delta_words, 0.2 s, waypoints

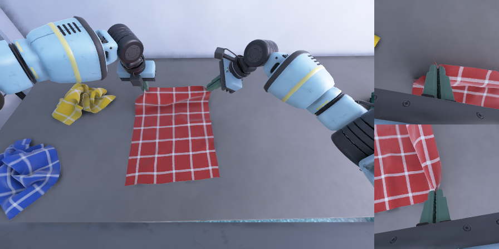R 88 425 475, -55 80 24, -1 -29 96, 2. L -159 424 475, 0 95 30, 100 0 0, 2. Base. Head 0 54. Camera 1265, 0 81 58, 100 0 0

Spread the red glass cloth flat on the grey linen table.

R right 1 down 14 away 16 cw 1 tipright 1 open 2 L down 15 away 15 tipaway 0 close 1 B500500500
